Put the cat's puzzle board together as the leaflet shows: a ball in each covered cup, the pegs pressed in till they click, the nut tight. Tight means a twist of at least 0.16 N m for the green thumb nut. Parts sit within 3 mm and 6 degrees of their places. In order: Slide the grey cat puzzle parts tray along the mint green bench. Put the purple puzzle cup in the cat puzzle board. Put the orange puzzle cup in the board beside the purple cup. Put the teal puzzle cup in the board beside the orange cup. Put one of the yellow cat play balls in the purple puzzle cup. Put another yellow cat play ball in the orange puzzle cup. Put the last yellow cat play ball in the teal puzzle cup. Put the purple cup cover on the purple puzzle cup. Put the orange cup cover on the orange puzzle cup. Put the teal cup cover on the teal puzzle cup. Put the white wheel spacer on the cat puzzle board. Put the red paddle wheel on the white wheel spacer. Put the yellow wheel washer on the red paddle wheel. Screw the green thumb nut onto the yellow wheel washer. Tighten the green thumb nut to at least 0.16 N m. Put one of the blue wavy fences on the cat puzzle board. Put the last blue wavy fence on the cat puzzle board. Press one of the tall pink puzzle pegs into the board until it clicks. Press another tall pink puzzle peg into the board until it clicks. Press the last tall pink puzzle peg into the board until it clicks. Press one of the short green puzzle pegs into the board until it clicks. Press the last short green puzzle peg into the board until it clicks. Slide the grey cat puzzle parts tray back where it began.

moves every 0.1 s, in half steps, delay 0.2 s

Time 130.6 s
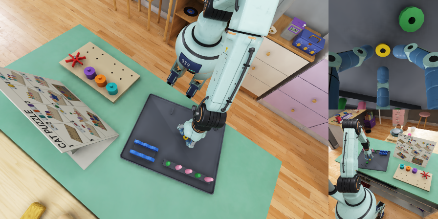C564 R552665294501600500586500449032t500476647i521512646m480512647e556533347

R500508500
R500518500502500501500t500501500
R500522500t500504498i496497498m505498498
R500518500t500503500i498498500m502499500
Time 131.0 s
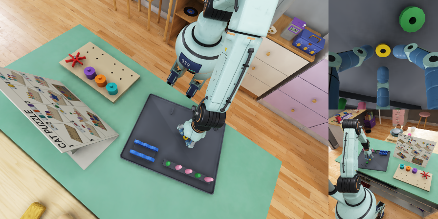C564 R552666294501600500586499449032t500476647i521512646m480512647e556533346

R500510500t500503499i496497498m505497498
Rt500506498i492496497m508495497
Rt500501500i498499500m501499500
Rt500504499i495498499m504498499
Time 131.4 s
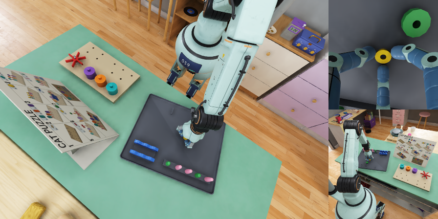C564 R551670294500600501586500449025t500479646i518510646m483510646e556536345

hold
Rm503498499
Rt500502500i498498499m503498499
Ri498498499
Rt500502500
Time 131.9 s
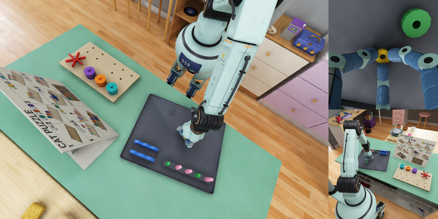C564 R552670294500600501586500449014t500484645i513508644m488507644e556536345

Ri497499499
Rt500502499
Ri498499500
Rt500501500i499500500m501500500
Rt500498500i501501500m499501500
Rt500496501i503502500m497502500
Rt500494500i505503500m495503500
hold
Rt500496500i502501500
Ri501500500
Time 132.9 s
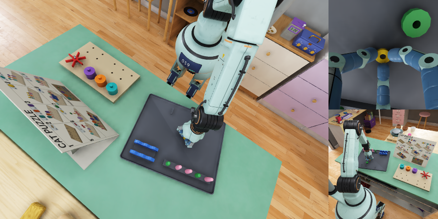C564 R552670294500600501586500449018t500482645i514509644m487508644e556536345

Rt500498501
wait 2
R500486500
R500472500t500497501i503502502m496502502
R501466503500502500500t500498501i504502502
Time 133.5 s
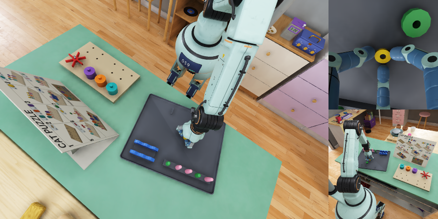C564 R552670294500600501586500449024t500478645i517510644m484510644e556536345

R501470503500504500500m496502502
R500492500500504500500i502501501
R498514499
R498516499
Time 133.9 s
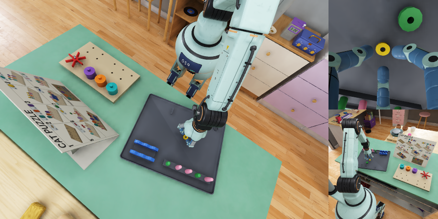C564 R552664294500600501585500448030t500476646i519511646m481511646e556532348

hold
hold
R502510501
R502518501t500501500
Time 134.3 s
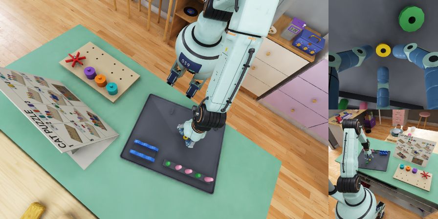C564 R551666294500600501585500447032t500476646i521512646m480512646e556533347

R500520500t500503499i495498499m504498499
R499518502t500503500i497499500m502499500
Rt500503499i495497498m504497499
R500504500t500501501i500500501m500500501
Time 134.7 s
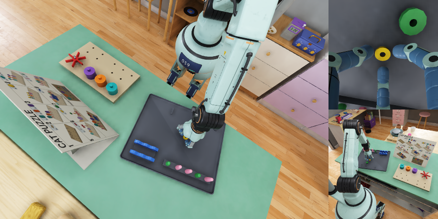C564 R552669294500600501585500447030t500477646i520511646m480512646e556535345

Rt500503499i496497499m504498499
Rt500506497i492495496m508495496
Rt500510496i487492494m513493494
hold
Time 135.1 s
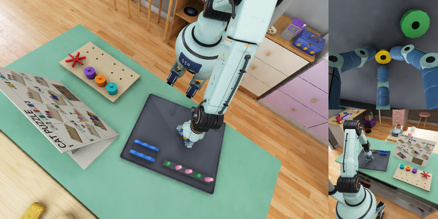C564 R551670295500600501585500447024t500480646i517510646m483510646e556535345

Rt500503500i496498499m504498499
Rt500502500i495498498m504498498
Rt500503499i494497497m506497497
Ri493496496m507496496
R499494502t500504498
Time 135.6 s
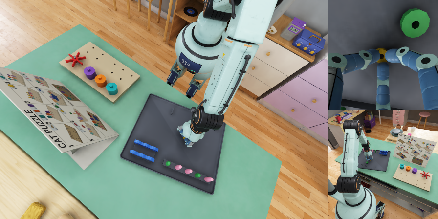C564 R551670295500600501585500447010t500486644i511506644m489506644e556536345

R496478502500502500500
R484462511t500504498
R463450527500504500500
R440450541500506500500
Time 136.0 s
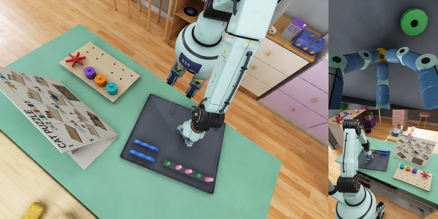C564 R551667295500600501584500446010t500486644i511506644m489506644e556534346

R425458550500506500500
R417466555502508501500
R414472557502508501500
R414478557502508501500
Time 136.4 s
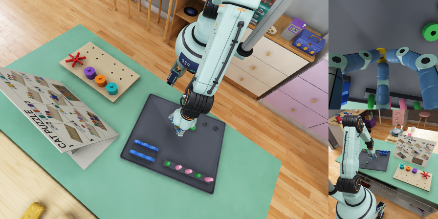C564 R537657304500600500582500443010t500486644i511506644m489506644e551525355

R412482559502510501500
R412484559500510500500
R412486559500510500500
R412486559502512501500
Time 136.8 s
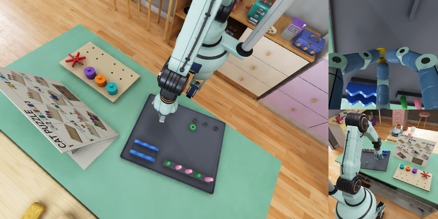C564 R518652317500600500578500437010t500486644i511506644m489506644e543520364

R412488559502512501500
R412492559502512501500
R411492558502512501500
R411492558502512501500
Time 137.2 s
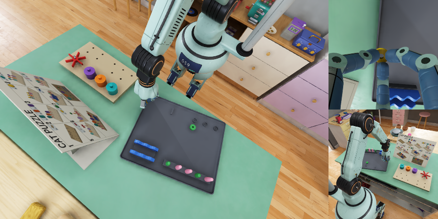C564 R498649329501600500572499431010t500486644i511506644m489506644e535519371

R410494560501512503500
R412496559501512503500
R412494559502512501500
R411496561502510501500
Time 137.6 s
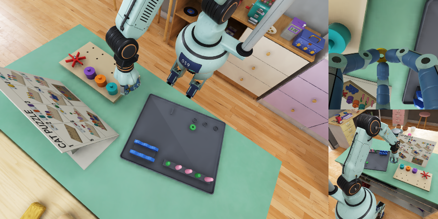C564 R478648342501600500565500424010t500486644i511506644m489506644e526520377

R412496559502510501500
R412498559502512501500
R410498560501512503500
R411500558499510502500
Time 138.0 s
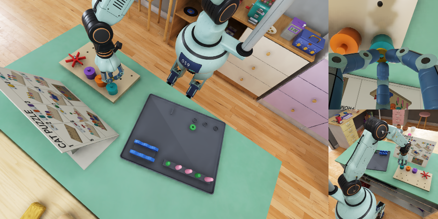C564 R459647355501600501559500419010t500486644i511506644m489506644e517523383

R412500559500510500500
R412502559502510501500
R410502560501510503500
R412504559501508503500
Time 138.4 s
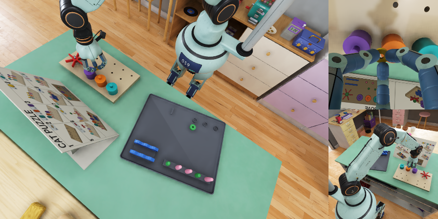C564 R439647368501600500552500415010t500486644i511506644m489506644e507530389

R412506559502508501500
R416508557500506500500
R425510550499506502500
R444514538
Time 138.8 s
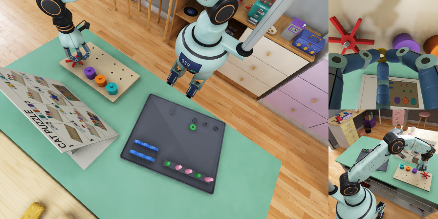C564 R420648380501600501547500412010t500486644i511506644m489506644e496542395

R468520522
R485516510
hold
R500502500
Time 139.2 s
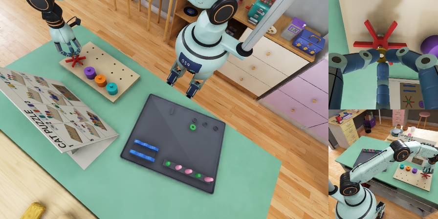C564 R409651387501600500545500411010t500486644i511506644m489506644e488553400

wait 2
R501502498
R501506498
R500510500498500499500
R500510500
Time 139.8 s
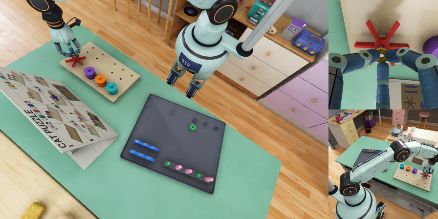C564 R409652387500600500545500411010t500486644i511506644m489506644e488554400

R500510500
R500510500
R500510500
R500510500
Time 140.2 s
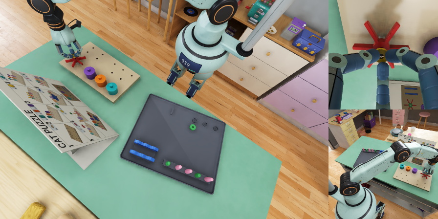C564 R409654387501600500545499411010t500486644i511506644m489506644e488555400

R500510500
R500510500
R500510500
R500510500
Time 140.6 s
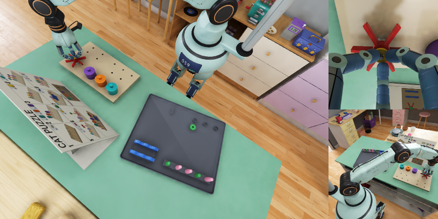C564 R409656387501600500545499411010t500486644i511506644m489506644e487557400

R500508500
hold
hold
Rt500502499i495497497m505498497
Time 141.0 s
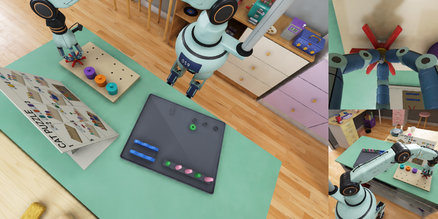C564 R409658387501600500545499411010t500486644i511506644m488506644e487558400

Rt500496501i502501500m499501500
Rt500490502i510506502m491506502
Rt500487503i513508503m488507503
R500502500t500487504
Rt500494501
hold
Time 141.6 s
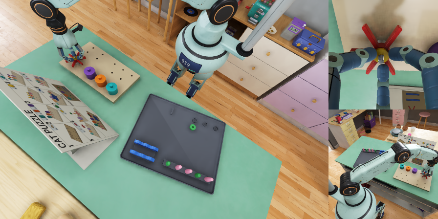C564 R409658387501600500545499411026t500478645i518510645m482510645e487558400

Rt500501499m499501500
Rt500501500
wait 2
R500488500
R501476498
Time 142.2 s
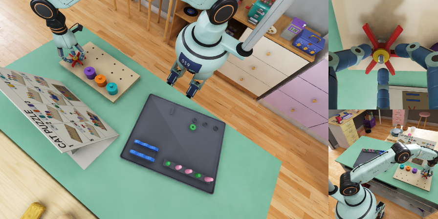C564 R409658387501600500545499411038t500473647i523514647m477513646e487558400

R510466495
R521466489t500499500
R543472475500498500500
R567484463501494498500
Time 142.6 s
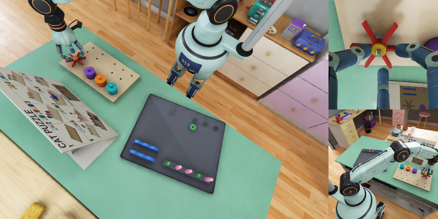C564 R410653386500600499545499411038t500473647i524514647m477513646e488554400

R581490456500494500500
R588492451500492500500
R594494450501492498500
R594496450499492497500
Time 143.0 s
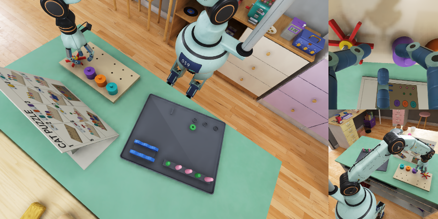C564 R425649378500600500548500412039t500472647i524514647m477513646e496541396

R592496448499490497500
R592498448501488498500
R591500450500488500500
R591500450498490499500
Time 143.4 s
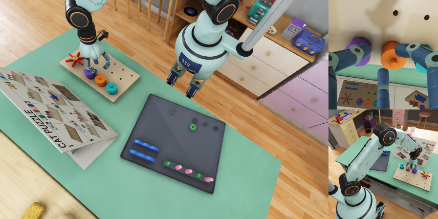C564 R446648367500600500554500416039t500472647i524514647m477513646e507529390

R591500450499490497500
R591500450499488497500
R594500450501486498500
R595502448500488500500
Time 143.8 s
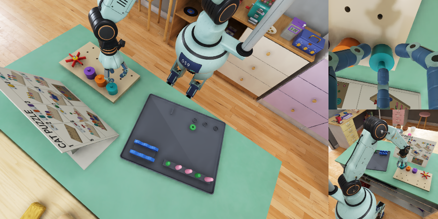C564 R464648358500600500560500420039t500472647i524514647m477513646e518522385

R592502448498488499500
R591502450499488497500
R591504450499488497500
R592506448498488499500
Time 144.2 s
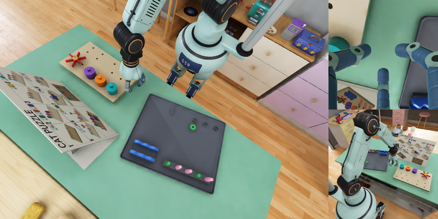C564 R487648346500600500569500427039t500472647i524514647m477513646e528517380

R591504450498488499500
R591506450499488497500
R591508450501488498500
R591508450500488500500
